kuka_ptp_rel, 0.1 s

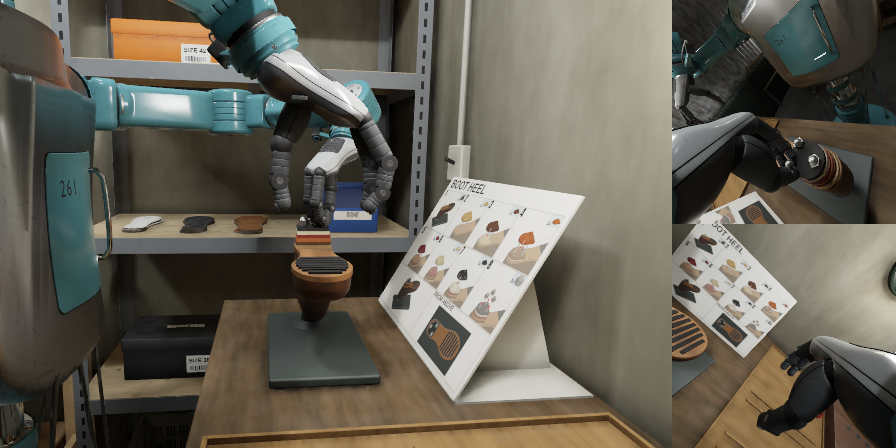R joints 107 62 -83 137 -111 91 -101, 415 -230 267, 0 0 -100, 100 -10 0, 69, tips 15 5 124, 21 89 126, 4 89 125. L joints 95 25 -87 69 126 -89 -85, 484 98 200, 0 -1 -100, 64 77 -1, 8, tips 16 -33 124, 24 -56 125, 6 -56 125. Torso joints 344. Base. Camera 308 -702 314, 24 96 -15, 97 -24 2

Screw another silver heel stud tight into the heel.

R: PTP_REL {A1 0.03, A2 -0.17, A3 0.00, A4 0.02, A5 0.00, A6 0.12, A7 0.15}
L: PTP_REL {A1 -0.08, A2 -0.95, A3 0.28, A4 -1.60, A5 -0.12, A6 -1.88, A7 -2.06}
L: GRIP(0.0)
L: SET_thumb({thumb_x 0.0, thumb_y 4.2, thumb_z 1.4})
L: SET_index({index_x 0.5, index_y -2.7, index_z 1.1})
L: SET_middle({middle_x 0.5, middle_y -0.5, middle_z 1.1})
